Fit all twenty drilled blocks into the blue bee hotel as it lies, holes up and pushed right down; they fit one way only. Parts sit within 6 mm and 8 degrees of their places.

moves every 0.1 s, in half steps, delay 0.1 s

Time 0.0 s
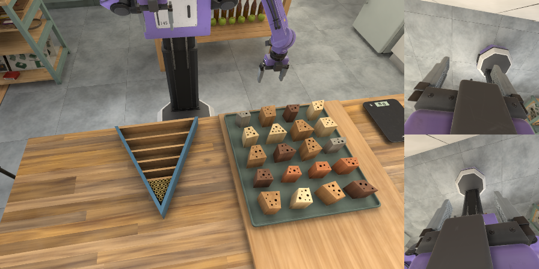C555 R457624458500600500400500490094e378574486 L579686455500600500400500490094e539570496

hold
L500490500
L500476500
L500448500
L500420500
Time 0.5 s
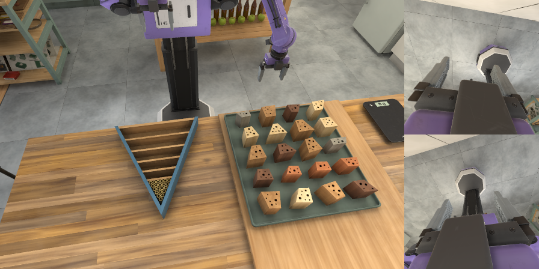C555 R457624458500600500400500490094e378574486 L579683455500600500400500490094e538568498

L499398501
L499390501
L499402501
L500424500
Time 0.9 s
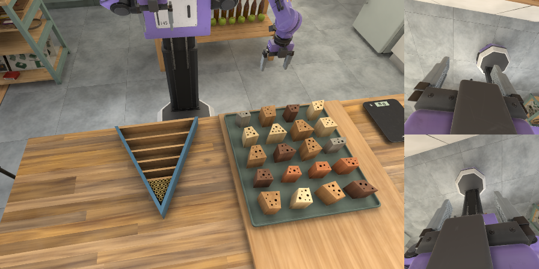C555 R457624459500600500400500490094e378574486 L579665455500600500400500490094e532563507

L501454499
L501478499
hold
hold
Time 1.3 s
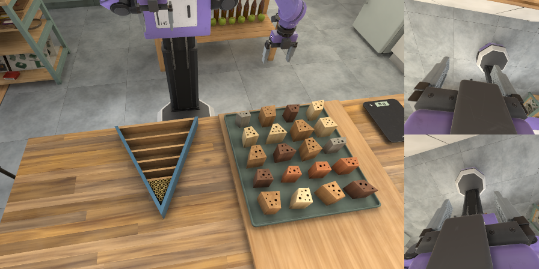C555 R457624458500600500400500490094e378574486 L579659455500600500400500490094e531561509

hold
R499498501 L499498501
R500488500e500488500 L500488500e496490496
R500470500e500470500 L500472500e496472496
R500452500e500454500 L500454500e497456497
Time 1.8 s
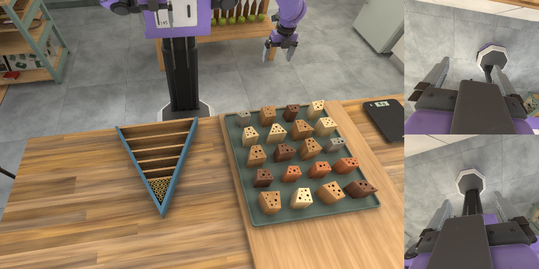C555 R457622458500600500400500490094e378572486 L579657455500600500400500490094e530560509

R499444501e501446501 L499444501e497448500
R500444503e501446501 L500444503e499446501
R500454500e499450499 L500452500e501450499
R500472500e500466497 L500472500e503466497
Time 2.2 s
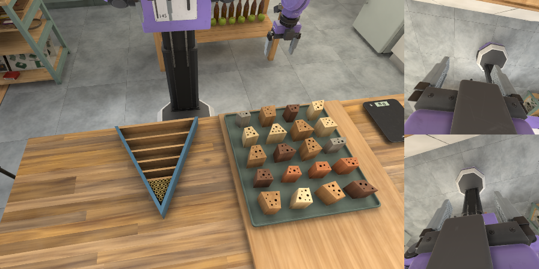C555 R457613459500600499400500490094e378562487 L579647455500600500400500490094e530551509

hold
hold
hold
R500498500 L500498500
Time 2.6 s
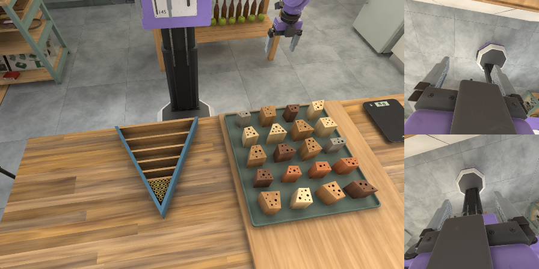C555 R457612458500600500400500490094e378561486 L579646455500600500400500490094e530549509

hold
hold
B501500506
B503500519
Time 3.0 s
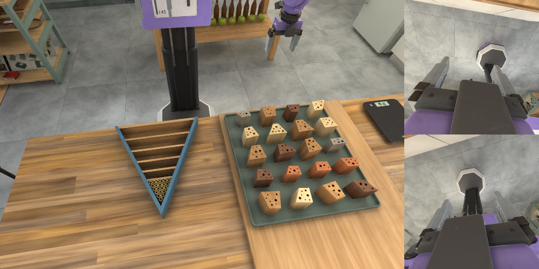C555 R457611458500600500401500490094e378560486 L580646456500600500401500490094e531549509

L501500501 B506500536
R504500498 B509500550
B511501561
R506500500 L506502500 B512501568
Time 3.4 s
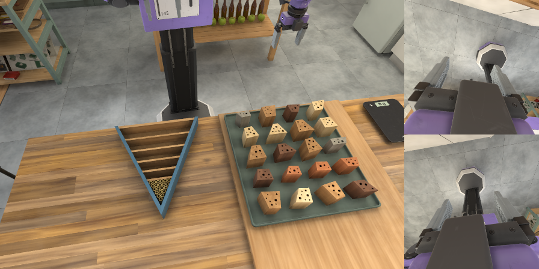C555 R470611455500600499403500476094e388560471 L592646469500600500403500476094e536548515

B512501570
B512501568
B511501564
B510501555
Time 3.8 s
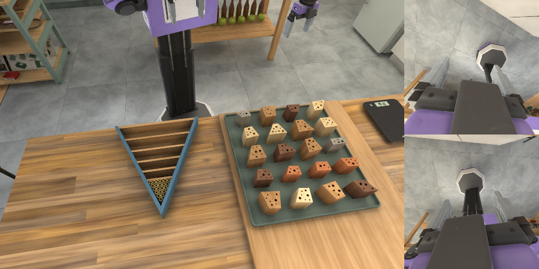C555 R488611453500600500409500459094e402560456 L605646489500600500409500459094e541548522

B508500543
B505500528
L496498499 B503500513
R494498500 L494496497 B507500503
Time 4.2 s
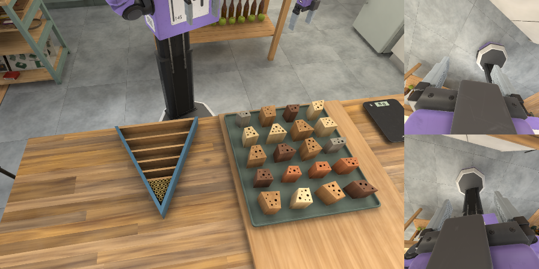C555 R500611453500600499414499449094e416560444 L612646502500600500414500449094e545548530

B518500499
B533500499
B545500499
B554500499
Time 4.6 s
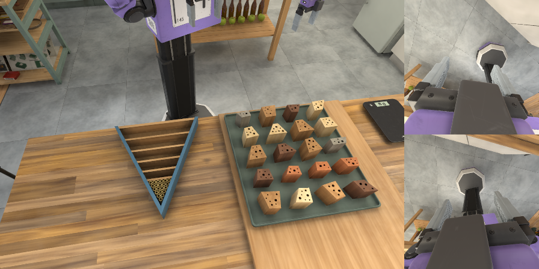C555 R505611443500600499414500449094e422560433 L617645492500600499414500449094e551548519

B559500499
B561500499
B558500499
B551500499
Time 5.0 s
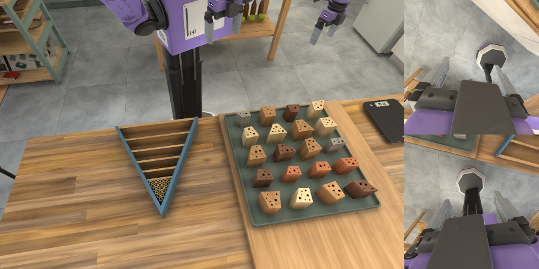C555 R519611420500600500414500449094e435560412 L631646468500600500414500449094e564548497

R497500503 B541500500
B529500500
B515500500
B504500495
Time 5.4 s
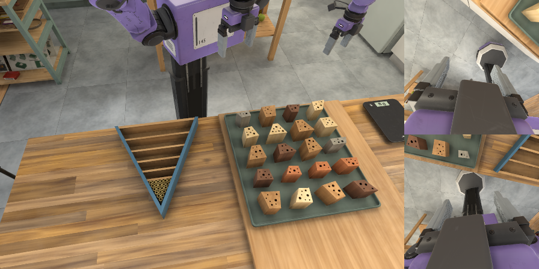C555 R526612407499600500414500449094e442560400 L639646456500600501414500449094e571548485

L493496510 B501500485
B502500470
L498500496 B504500456
R499502489 B505500444
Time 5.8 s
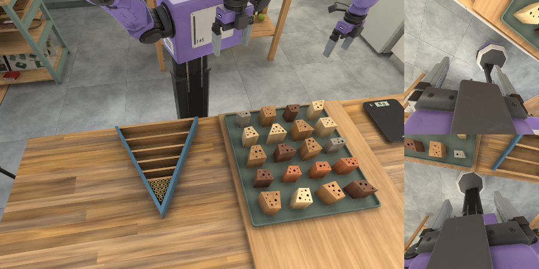C555 R519611407500600499410499456094e435560404 L635646446500600499410500456094e570548478

L499502489 B506500435
B507499429
B508499426
B507499426
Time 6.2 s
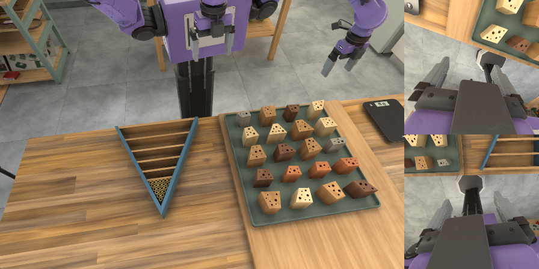C555 R504611400500600500404500473094e423560412 L625646418500600500404500473094e568549465

B507499430
B506499437
B505500446
B504500457
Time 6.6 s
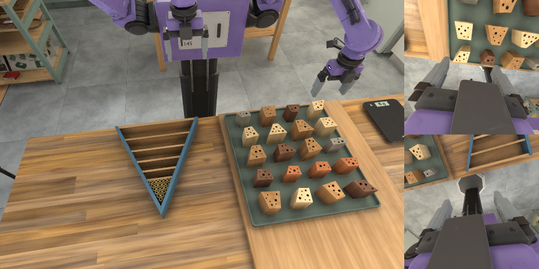C555 R484611398500600500400500495094e407560430 L606646389500600500400500495094e560549445

R502500504 L502498504 B503500470
R503500503 B502500484
L504500504
hold
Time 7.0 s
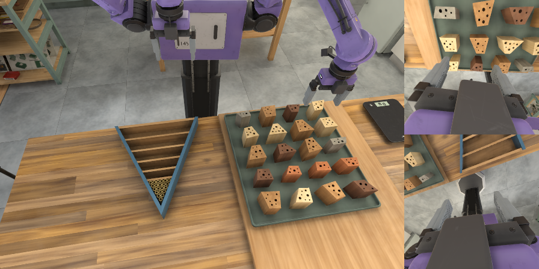C555 R479611398500600500400500501094e403560434 L600646382500600500400500501094e558549440

hold
hold
hold
hold
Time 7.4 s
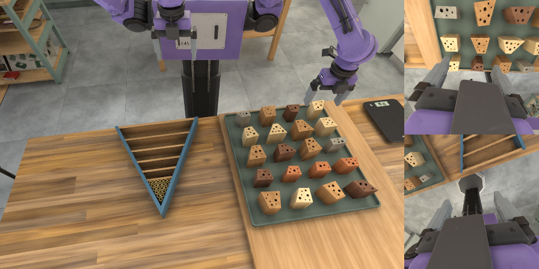C555 R480611398500600500400500501094e404560434 L601646382500600500400500500094e558548440

hold
hold
R482500499 L485504489500496500472
R459500498 L468508476500486500500
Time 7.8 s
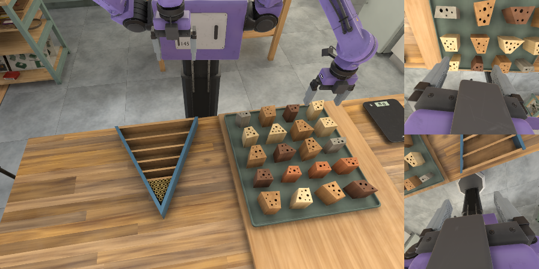C555 R479611398500600500400500500094e403561434 L601646382500600500400500500086e558549440

R427500493 L441514457500460500500
R405500489e433532526 L419516443500432500500
R392500488e426542530 L406520436500414500500
R390500487e429546533 L403522434500406500500e444530463
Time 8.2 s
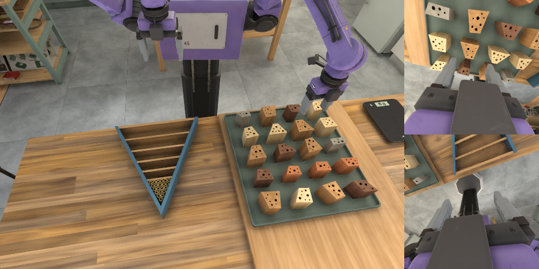C555 R467611397500600499400500500094e396564437 L591648375500600500404500473066e552551436

R392500488e434546537 L405526435500402500500e473522473
R395500491e438546538 L405524438499402501500e495514479
R395500491e444548538 L405524441499402501500e503512479
R392500491e448552536 L404522442499402501500e505514477
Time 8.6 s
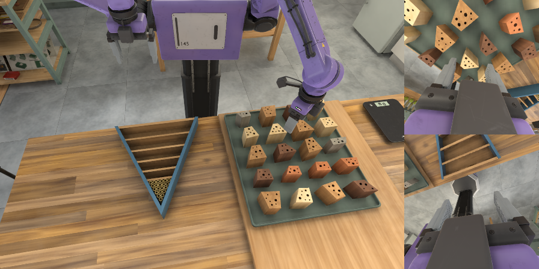C555 R446611395500600499400500500094e381574445 L572653362500600501440501420066e545556429

R391500489e450560528 L401522442497402500500e503518473
R389500488e454562526 L400526447497404500500e502522472
R389500488e462556527 L407538453497412500500e498528466
R392500488e467550530 L422550461499426501500e494532462
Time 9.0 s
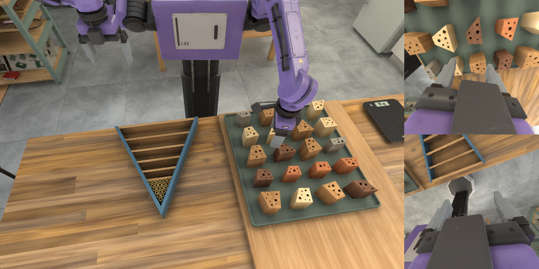C555 R427611393501600500400501500094e372585451 L555658353501600500493500400066e545560424

R393500489 L449556475499450501500e495532463
R393500489 L475552488e504524471
R391500489 L493536496e508514483
R393498489 Le507506493
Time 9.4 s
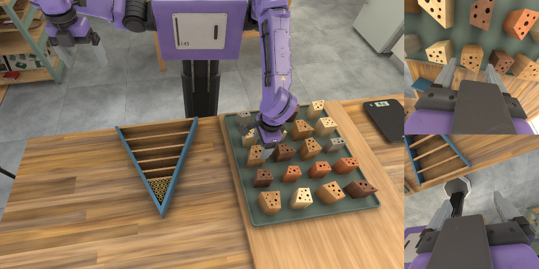C555 R408611391500600500400501500094e368593456 L548667349500600500515500401066e545565419

R408498492
R427500493 L501500501500500500500
R457500496
R481500497 L501500501
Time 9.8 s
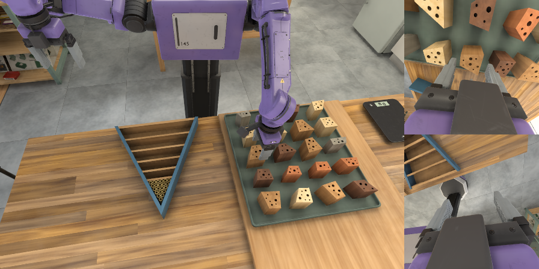C555 R394611390500600500400500500094e366597458 L548667349500600500515500401066e545565418

hold
hold
hold
L500508500
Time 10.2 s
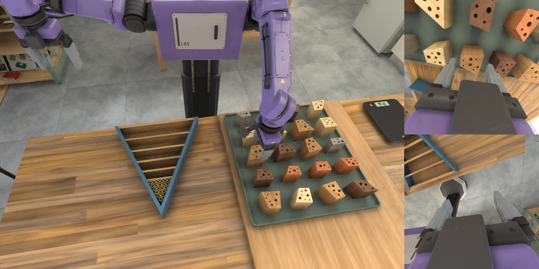C555 R394611389500600500400500500094e366597458 L548668349500600500515500401066e545565418

L499518501
L499528501
L499534501
L499532501
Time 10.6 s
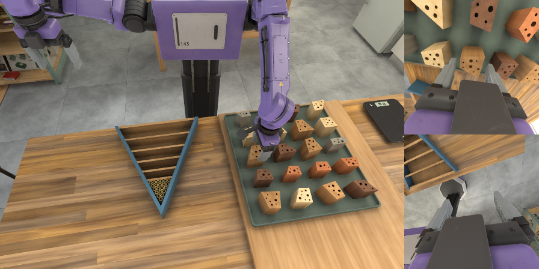C555 R394611389500600500400500500094e366597458 L548671350500600500515500401066e545566417

L499526501
L499516501
L501510501
hold
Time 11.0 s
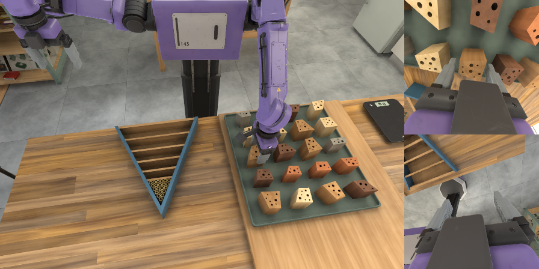C555 R394611389500600500400500500094e366597458 L548675350500600500515500401066e544568415

L500502500500500500460
L500500500500500500460
L500500500500500500460
L500500500500500500490
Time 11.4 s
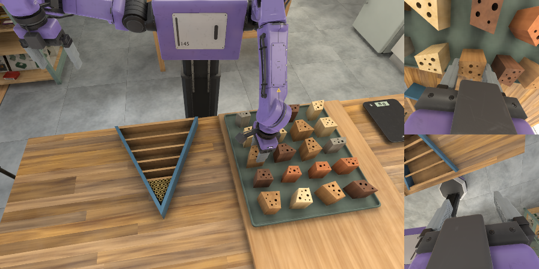C555 R394611389500600500400500500094e366597458 L548675350500600500515500401052e544568415

L500496500500500500490
L500480500500500500490
L500456500
L500426500
L497404503
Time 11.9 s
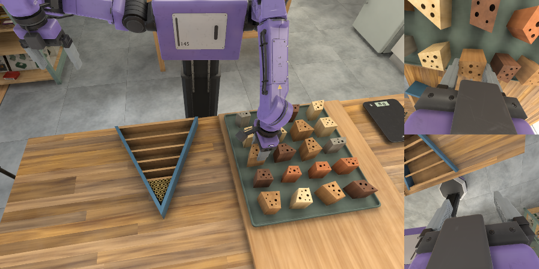C555 R394611389500600500400500500094e366597458 L548669350500600500515500401052e544565418

L483398509500510500500
L467410519500524500500
L447438528500552500500
L436466534500578500500
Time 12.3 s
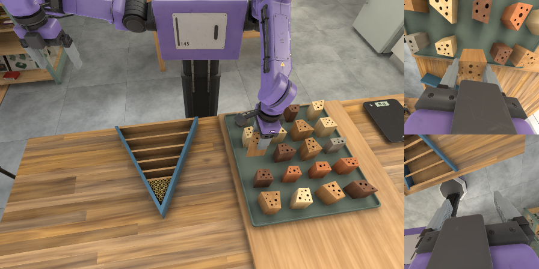C555 R394611389500600500400500500094e366597458 L544655352500600500507500400052e544560424

L431484537501594501500
L431492537501600501500
L432494536501602501500
L432496536500602500500
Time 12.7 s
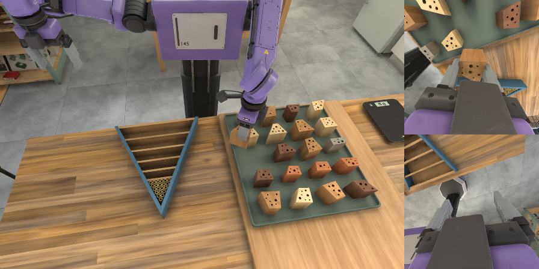C555 R394611389500600500400500500094e366597458 L532652358500600500453500412052e545556430

L432496536500602500500
L431496537500602500500
L431496537500602500500
L432498536500602500500
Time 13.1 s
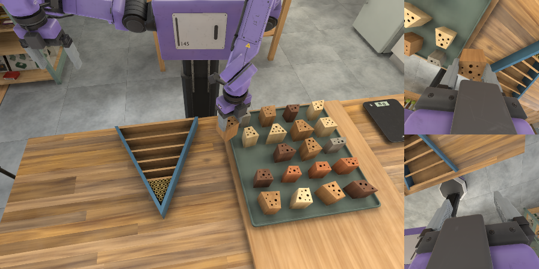C555 R394611389500600500400500500094e366597458 L519651365500600500407500463052e548554432

L432500536501602501500e522504488
L432500536501602501500e522506482
L432500536501602501500e518508481
L432502536500602500500e510510480
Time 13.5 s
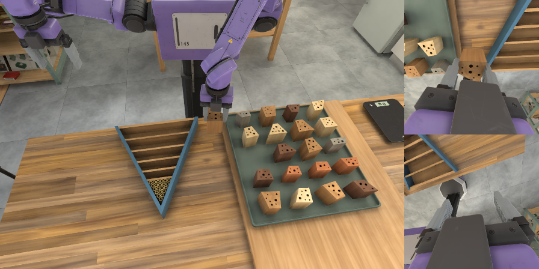C555 R394611389500600500400500500094e366596458 L507651371500600500403500525052e551555429

L431502537500602500500e507514477
L432502536500602500500
L432502536500602500500
L432506536501600501500
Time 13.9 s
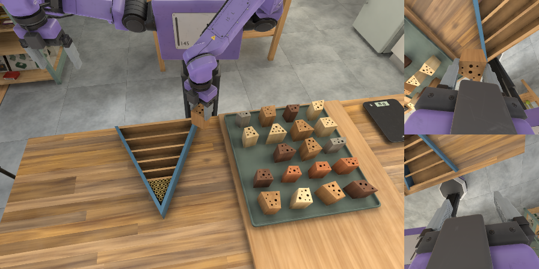C555 R394611389500600500400500500094e366596458 L495652377500600500436500577052e552557425

L428514540501594501500
L427522539501582501500
L442532531499556501500
L463536520499528501500
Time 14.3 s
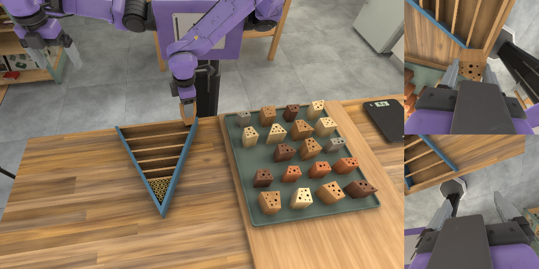C555 R394611389500600500400500500094e366596458 L484654383500600500478500598052e549561421

L483528509
L496514504
hold
L501500501500500500500
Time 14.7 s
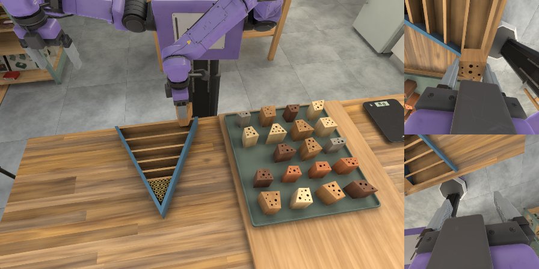C555 R394611389500600500400500500094e366596458 L481659385500600500486500599052e546563419

hold
hold
L500506500
L500514500
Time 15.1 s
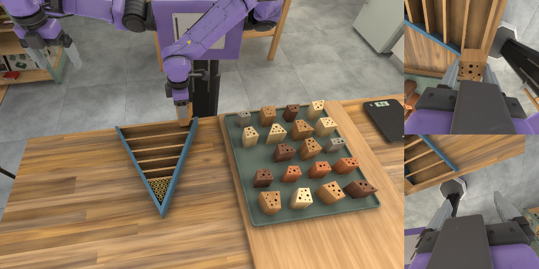C555 R394611389500600500400500500094e366596458 L481659385500600500486500599052e546563419

L500524500
L500530500
L500534500
L500534500
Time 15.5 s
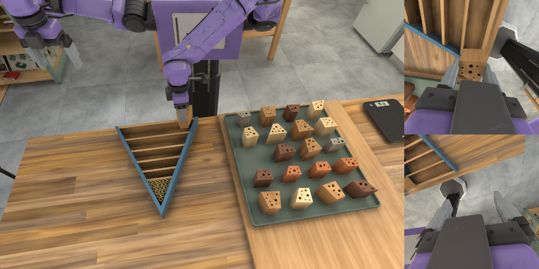C555 R394611389500600500400500500094e366596458 L481664385500600500486500599052e544565418

L500530500
L501526501
L504526501e499514489
L507530501
